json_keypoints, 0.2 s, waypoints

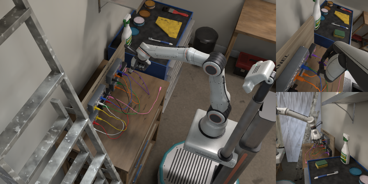R 668 -107 191, 31 33 -89, 0 -94 -34, 0, tips 25 52 154, 26 77 156, 9 64 89, -14 61 79, -31 60 72. Base. Camera 177 1174 1737, 20 -58 -79, -92 -38 5
{"arm": {"points": [631.0, -146.1, 298.7, 667.9, -97.5, 194.9, 667.9, -116.3, 188.0], "thumb": [25.0, 51.9, 154.0], "index": [26.3, 77.3, 156.5], "middle": [9.3, 64.2, 88.8], "ring": [-14.1, 60.8, 79.3], "little": [-31.3, 59.6, 71.8]}, "base": [0.0, 0.0, 0.000]}

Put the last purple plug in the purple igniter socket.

{"arm": {"points": [634.2, -144.1, 297.6, 672.2, -96.2, 193.9, 672.2, -115.0, 187.1], "thumb": [26.0, 65.9, 148.0], "index": [28.3, 64.3, 149.5], "middle": [9.3, 64.5, 88.5], "ring": [-14.7, 60.9, 78.7], "little": [-30.7, 59.6, 71.9]}, "base": [0.2, -0.1, 0.000]}
